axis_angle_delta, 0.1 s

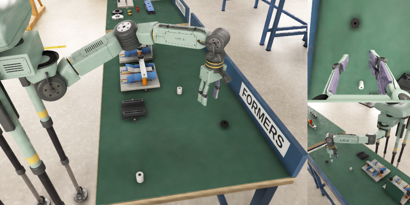R 841 -131 90, -1 1 -100, -95 -30 1, 56. Base. Camera 478 -838 687, 14 77 -63, 98 -21 -4

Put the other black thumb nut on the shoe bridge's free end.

position: 2.5 -5.3 -1.1; rotation: -0.50 -0.50 -0.71 0.7
base: 0.0 0.0 0.0
